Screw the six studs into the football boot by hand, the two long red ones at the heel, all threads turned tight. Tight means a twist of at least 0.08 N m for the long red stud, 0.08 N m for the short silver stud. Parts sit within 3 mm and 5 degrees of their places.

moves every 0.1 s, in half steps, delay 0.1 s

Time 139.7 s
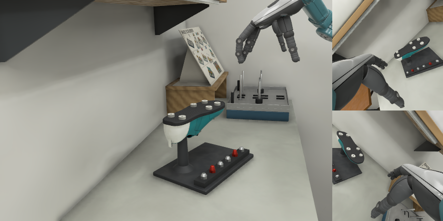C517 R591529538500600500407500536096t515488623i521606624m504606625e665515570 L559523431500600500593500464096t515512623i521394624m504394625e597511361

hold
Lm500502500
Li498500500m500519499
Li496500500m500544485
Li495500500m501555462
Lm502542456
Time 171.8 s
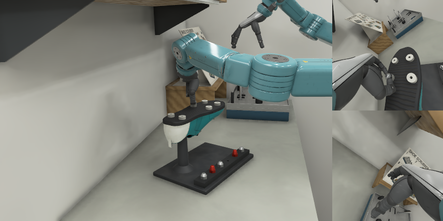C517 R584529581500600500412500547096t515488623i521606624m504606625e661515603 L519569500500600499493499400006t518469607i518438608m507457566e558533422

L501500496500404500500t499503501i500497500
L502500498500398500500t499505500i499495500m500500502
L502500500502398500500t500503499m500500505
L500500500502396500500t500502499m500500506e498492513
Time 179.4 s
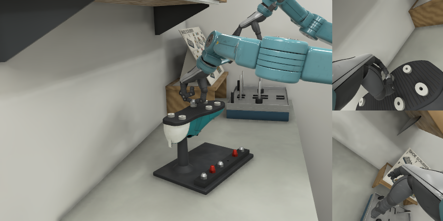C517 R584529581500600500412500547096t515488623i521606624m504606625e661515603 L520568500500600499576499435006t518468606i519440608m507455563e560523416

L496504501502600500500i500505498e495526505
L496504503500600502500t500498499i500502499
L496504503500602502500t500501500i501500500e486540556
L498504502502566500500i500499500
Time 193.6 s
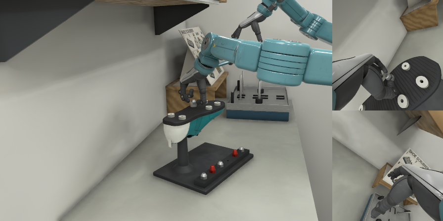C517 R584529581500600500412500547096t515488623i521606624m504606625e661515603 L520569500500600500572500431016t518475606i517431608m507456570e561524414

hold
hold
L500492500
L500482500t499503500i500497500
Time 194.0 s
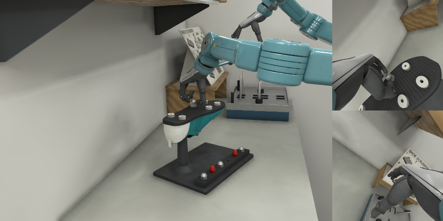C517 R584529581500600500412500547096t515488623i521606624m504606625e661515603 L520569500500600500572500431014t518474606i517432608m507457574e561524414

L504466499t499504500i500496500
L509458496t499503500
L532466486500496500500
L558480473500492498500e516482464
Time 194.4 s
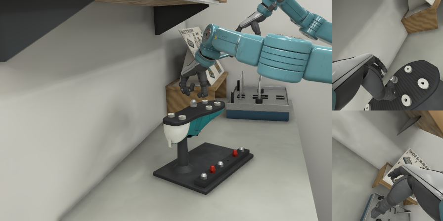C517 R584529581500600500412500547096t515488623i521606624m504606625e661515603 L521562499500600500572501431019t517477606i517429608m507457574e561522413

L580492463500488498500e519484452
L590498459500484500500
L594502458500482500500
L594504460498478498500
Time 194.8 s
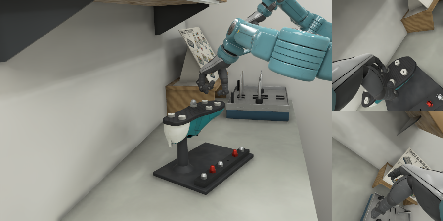C517 R584529581500600500412500547096t515488623i521606624m504606625e661515603 L538560491499600501578501438020t517477606i517428608m507457574e565519404

L591518467498476498500
L585538478500474498500e502496500
L566566496500474498500e488504523
L543586512500474498500t500497500i500503500e477512549
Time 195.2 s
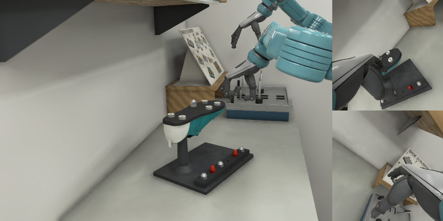C517 R584529581500600500412500547096t515488623i521606624m504606625e661515603 L556565485500600501588501453020t517477606i517428608m507457574e567519400

L527596523500472498500t500498500i500502499
L517598527500472500500t501494498i501507497m500500498
L509598529500474500500t501499500i500501500m500499500
L503598526500476500500t501496499i501505499m500500499e479546571
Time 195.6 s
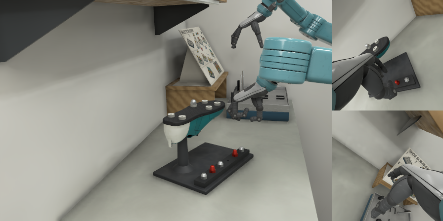C517 R584529581500600500412500547096t515488623i521606624m504606625e661515603 L561585490500600500596500471014t517474606i518433606m507457573e561523412

L496586521500478500500t500501501i500499501m500500501
L490570514500482500500t500499500i500503500
L489548508500484500500t499501501i499498501
L491530506500488500500
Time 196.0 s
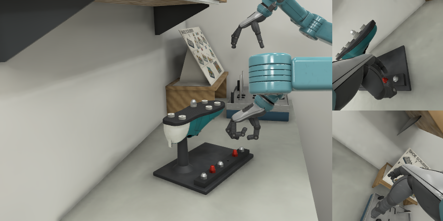C517 R584529581500600500412500547096t515488623i521606624m504606625e661515603 L560602494500600500599500485012t517473606i518434607m507457574e558532424

L496514503t500501500
L500504500500498500500
hold
hold
hold
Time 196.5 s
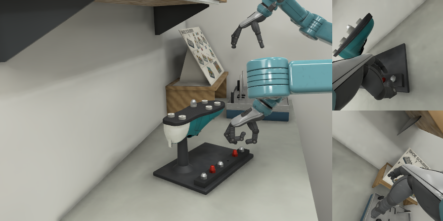C517 R584529581500600500412500547096t515488623i521606624m504606625e661515603 L560604494500600500599500490014t517473606i517432608m507457574e558535427

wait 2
L500508500
L498518502
L498526502
L500528500
L502524500e499508506
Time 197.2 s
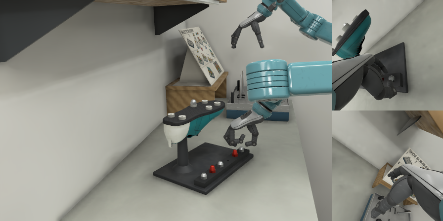C517 R584529581500600500412500547096t515488623i521606624m504606625e661515603 L559608494500600500599500490014t517473606i517432608m507457574e558537427

L500516500
hold
L500502500
Lt500498500i500503500
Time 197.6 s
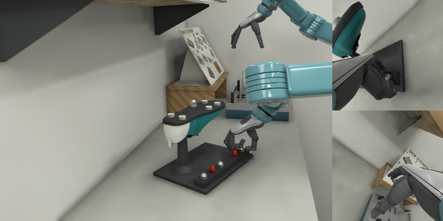C517 R584529581500600500412500547096t515488623i521606624m504606625e661515603 L559611494500600500599500489014t517473606i517432608m507457574e558539428

Lt500495500i500505500
hold
Li500505500
Li500505500
Lt500499500i500500501
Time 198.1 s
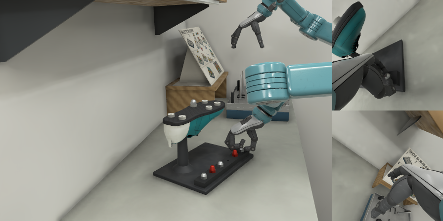C517 R584529581500600500412500547096t515488623i521606624m504606625e661515603 L559611494500600500599500489007t517469606i518437608m507457574e558539428

Lt500502500i500501500
Lt500499499i500502499m500500499
Lt501498498i501504498m500500497
Lt500499499i500501499
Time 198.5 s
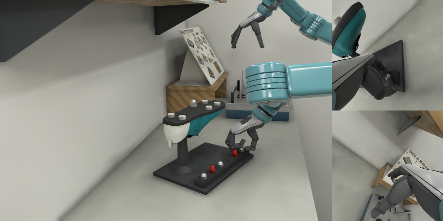C517 R584529581500600500412500547096t515488623i521606624m504606625e661515603 L559611494500600500599500489007t517470606i518439608m507457574e558539428

Lt500498499i500503499m500500497
Lt500499500m500500497
Lm500500497
Lt500499500
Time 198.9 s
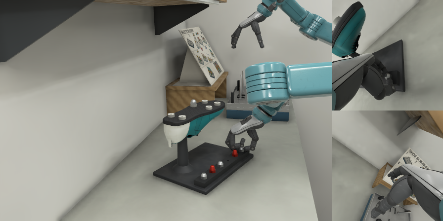C517 R584529581500600500412500547096t515488623i521606624m504606625e661515603 L559611494500600500599500490005t518468606i518439608m507457570e558539428

hold
hold
L500496500
L500488500
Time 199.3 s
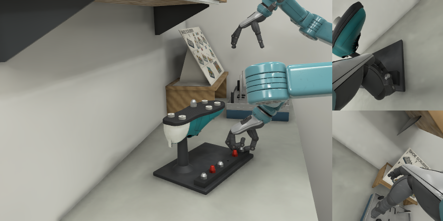C517 R584529581500600500412500547096t515488623i521606624m504606625e661515603 L559611494500600500599500489005t518468606i518439608m507457568e558539428

L500472500500498500500
L502456498500494500500
L506440491500490500500
L511424484500484500500e502456491
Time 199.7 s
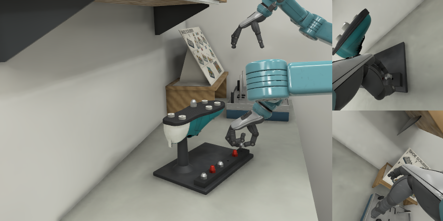C517 R584529581500600500412500547096t515488623i521606624m504606625e661515603 L560606494500600500600500491005t518468606i518439608m507457568e558536428

L512408479500480500500e504448491
L508394480500476500500t500498499m500499499e509436494
Re500502500 L505388483498474500500i501504498m500499498e516414497
L501386486498472500500t500497499i501505498m500500497e527392503
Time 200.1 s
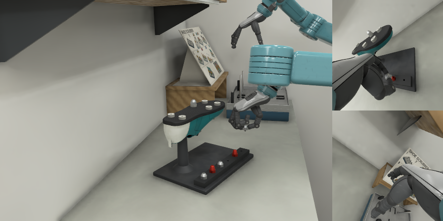C517 R584529581500600500412500547096t515488623i521606624m504606625e661515603 L562587491500600501600500505005t518468606i518439608m507456568e559526426

L489390496498470500500t500497498m500500497e536388506
L471400509500468500500t500496498i501506497e539402515
L443432533500468498500t500498499i501504498m500499498e527438536
L420464552500470498500t500499499i501503498m500499500e511476557
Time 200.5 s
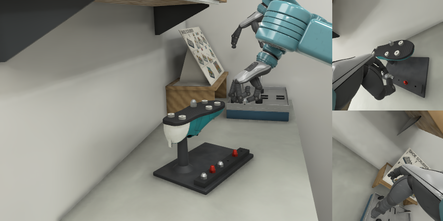C517 R584529581500600500412500547096t515488623i521606624m504606625e661515603 L559565489500600500597500526005t518468606i518439608m507456564e565504427

L408490562500472500500m500500501e500504575
L408504564500474502500i500504498
L417510558500476502500t499498499
L433512545498478502500t500497499i501505498m500500499
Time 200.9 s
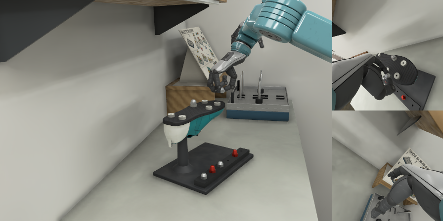C517 R584529581500600500412500547096t515488623i521606624m504606625e661515603 L542560501501600500589499546005t518468606i518439608m507456565e567503440

L453512531500482502500i501506497
L471510518500486502500t500496498
L487504508m500499499
L496502503t500498499i501504498
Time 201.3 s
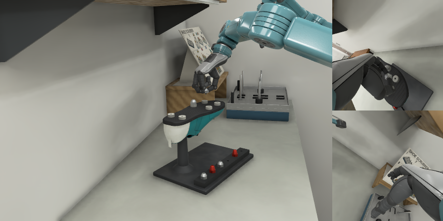C517 R584529581500600500412500547096t515488623i521606624m504606625e661515603 L531562509501600500582499557005t518468606i518439608m507456564e567507452

L500500500500500502500t500499500i501503499m500500501
Lm500501502
Lt499499499m500501503
hold
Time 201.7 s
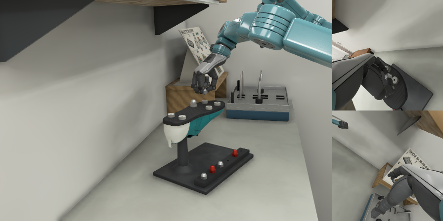C517 R584529581500600500412500547096t515488623i521606624m504606625e661515603 L531562509500600500581500558006t518468607i518439608m507455564e567508453

hold
L500506500
L500514500
L500522500
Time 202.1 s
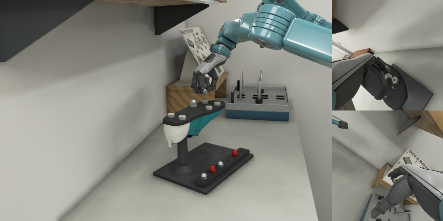C517 R584529581500600500412500547096t515488623i521606624m504606625e661515603 L531563509500600500581500558005t517468606i519439608m507456566e567508452

L500526500
L498526500
L498522500
L500514500
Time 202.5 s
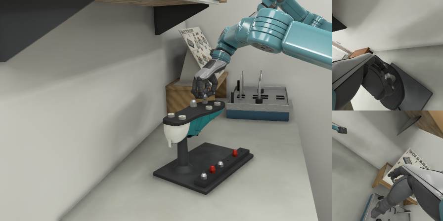C517 R584529581500600500412500547096t515488623i521606624m504606625e661515603 L531568509500600500581500558005t517468606i519439608m507456566e566510453

L500508498t501499499m500500501
Li500504498m499500500
L500504498t500498499m500500499
Lt500497499i500505498m500500498
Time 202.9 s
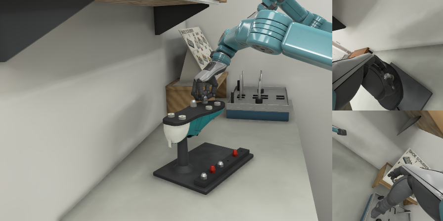C517 R584529581500600500412500547096t515488623i521606624m504606625e661515603 L531569509499600500581500558005t518468606i518439608m506456567e566511453

Li501506498m500499497
Li501506497
Lt500496498
Lm500500499
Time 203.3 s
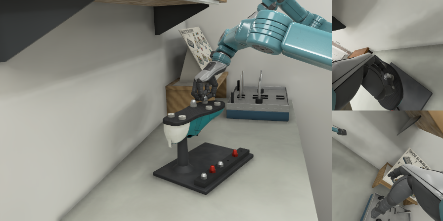C517 R584529581500600500412500547096t515488623i521606624m504606625e661515603 L531569509500600500581500558006t518468606i518439608m506455563e566511453

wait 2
L498502498500530500500
L498502498500564500500
L498502498500592498500
L496500499500608498500e487498401
